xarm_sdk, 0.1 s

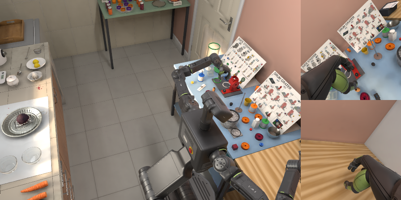R 480 -425 222, 22 3 -97, 67 -73 13, 36, tips 15 21 125, 23 72 125, 6 72 125, -10 40 67, -21 39 60. L 469 499 245, 0 0 -100, -99 15 0, 36, tips 15 -22 124, 23 -72 125, 6 -73 125, -10 -40 66, -21 -39 60. Base. Camera -563 -750 1569, 22 66 -72, 95 -32 0
right.set_servo_cartesian([480.1, -425.2, 221.8, 172.6, -10.7, 43.6])
right.set_gripper_position(319)
right.move_thumb(14.9, 21.2, 124.6)
right.move_index(23.4, 72.0, 125.5)
right.move_middle(6.5, 72.5, 125.3)
right.move_ring(-9.9, 39.9, 66.5)
right.move_little(-20.9, 38.9, 59.5)
left.set_servo_cartesian([469.3, 498.5, 244.7, 180.0, -0.3, -98.3])
left.set_gripper_position(319)
left.move_thumb(15.0, -21.5, 123.9)
left.move_index(23.4, -72.4, 125.2)
left.move_middle(6.1, -72.7, 125.4)
left.move_ring(-10.0, -39.9, 66.0)
left.move_little(-21.2, -38.6, 59.7)
base.move(0.0, 0.0, 0.0)

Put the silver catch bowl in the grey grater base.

right.set_servo_cartesian([480.1, -424.2, 222.2, 172.5, -10.7, 43.6])
right.set_gripper_position(320)
right.move_thumb(15.1, 21.2, 124.8)
right.move_index(23.4, 71.1, 125.5)
right.move_middle(6.5, 72.4, 125.3)
right.move_ring(-9.9, 40.0, 66.7)
right.move_little(-21.0, 38.9, 59.2)
left.set_servo_cartesian([469.3, 499.6, 244.2, 180.0, -0.4, -98.3])
left.set_gripper_position(318)
left.move_thumb(14.8, -21.6, 123.9)
left.move_index(23.6, -73.0, 125.1)
left.move_middle(6.2, -72.8, 125.5)
left.move_ring(-10.0, -40.0, 66.2)
left.move_little(-20.9, -38.7, 59.7)
base.move(0.0, 0.3, 0.0)
